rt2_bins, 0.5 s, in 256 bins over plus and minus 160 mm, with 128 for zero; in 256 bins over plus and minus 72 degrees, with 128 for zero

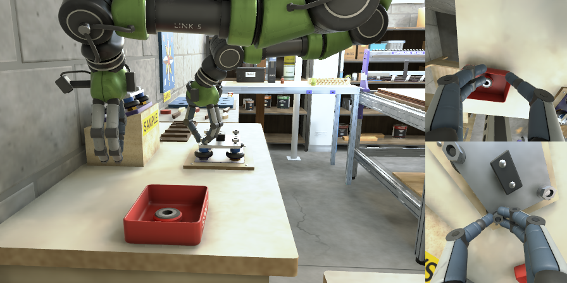R 552 6 68, -1 0 -100, -99 13 1, 6, tips 0 -12 144, 12 11 145, -12 12 146. L 562 367 125, 0 0 -100, 38 -93 0, 32, tips 0 25 145, 12 -25 146, -12 -25 147. Base. Camera 176 871 291, 36 -90 -24, -93 -37 0

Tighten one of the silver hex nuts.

0 126 126 128 128 128 28 255 128 127 128 128 129 128 128 129 128 128 128 128 128 128 128 189 128 128 128 128 128 128 128 128 128 128 128 128
